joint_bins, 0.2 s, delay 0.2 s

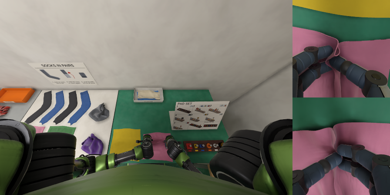R joints -37 -45 115 -35 -44 -122, 205 -178 814, -2 0 -100, -100 2 2, 0, tips 0 -8 141, 12 3 144, -12 1 144. L joints -74 -21 104 -39 -75 -98, 212 -9 815, -1 -1 -100, 100 0 -1, 0, tips 0 -8 140, 12 -20 145, -12 -17 145. Torso joints 738. Base. Head 0 58. Camera 99 -1 1730, 53 0 -85, 0 -100 0

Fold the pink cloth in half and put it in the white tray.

128 128 128 128 128 128 29 128 122 130 128 133 130 128 134 129 128 128 128 128 128 128 0 128 128 128 128 128 128 128 128 128 128 128 128 128 128 128
